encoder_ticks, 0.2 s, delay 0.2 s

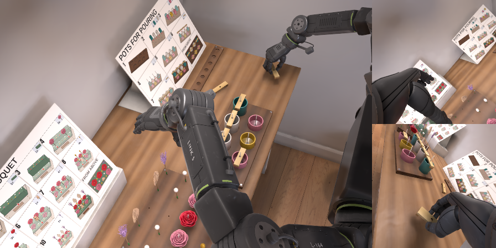R joints 71 87 -103 76 141 -44 -83, 414 -531 849, 0 -1 -100, 75 66 -1, 13, tips 13 26 104, 19 52 105, 4 51 105, -8 34 52, -17 33 47. L joints 139 36 -120 101 100 -62 52, 541 117 1212, 0 0 -100, -99 17 0, 81, tips 13 10 103, 18 -89 104, 3 -90 105, -11 -90 102, -24 -88 86. Torso joints 736. Base. Camera 239 580 1993, 27 -53 -81, -91 -41 -4
2852,3038,881,2910,3655,1543,1108,13,13,26,104,19,52,105,4,51,105,-8,34,52,-17,33,47,3635,2453,686,3194,3186,1348,2635,81,13,10,103,18,-89,104,3,-90,105,-11,-90,102,-24,-88,86,736,0,0,2048

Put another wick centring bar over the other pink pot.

2828,3133,945,3311,3053,1751,1916,0,13,34,101,19,46,104,5,46,103,-8,34,49,-17,33,44,3634,2452,686,3192,3186,1348,2635,81,13,10,103,18,-89,104,3,-90,105,-11,-90,102,-24,-88,86,736,0,0,2048
